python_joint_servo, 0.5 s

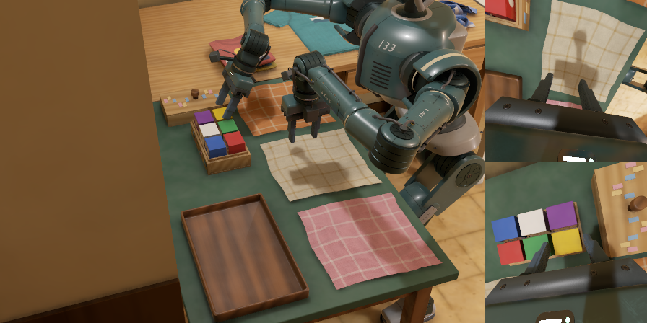R joints 93 37 -90 111 -113 83 -105, 506 -116 93, 46 0 -89, 1 -100 0, 64. L joints 98 43 -84 122 102 -92 -9, 360 117 129, 1 -8 -100, -100 0 -1, 49. Torso joints 264. Base. Camera 834 1271 1062, -20 -75 -63, -96 29 -3
right.servo_j([1.625, 0.645, -1.571, 1.938, -1.977, 1.455, -1.829])
right.gripper.move(0.064)
left.servo_j([1.715, 0.743, -1.458, 2.128, 1.776, -1.609, -0.165])
left.gripper.move(0.049)
torso.move(0.264)
base.move(0.000, 0.000, 0.000)

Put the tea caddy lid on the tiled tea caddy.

right.servo_j([1.669, 0.658, -1.536, 1.926, -1.903, 1.496, -1.872])
right.gripper.move(0.061)
